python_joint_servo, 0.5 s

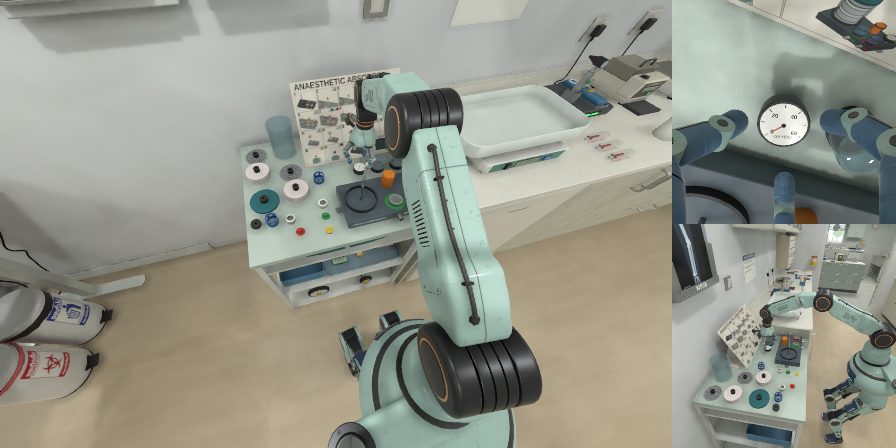R joints 11 51 57 2 63 92, 623 -129 71, -1 0 -100, -25 -97 0, 64, tips 0 -40 146, 35 20 147, -34 20 147. Torso joints 249. Base. Head -20 59. Camera 38 187 681, 49 -18 -86, -34 -94 0
arm.servo_j([0.197, 0.896, 0.989, 0.032, 1.106, 1.613])
arm.gripper.move(0.064)
arm.move_thumb(0.000, -0.040, 0.146)
arm.move_index(0.035, 0.020, 0.147)
arm.move_middle(-0.034, 0.020, 0.147)
torso.move(0.249)
base.move(0.000, 0.000, 0.000)
head.move(-0.352, 1.027)

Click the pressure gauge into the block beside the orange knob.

arm.servo_j([0.197, 0.911, 1.000, 0.033, 1.078, 1.614])
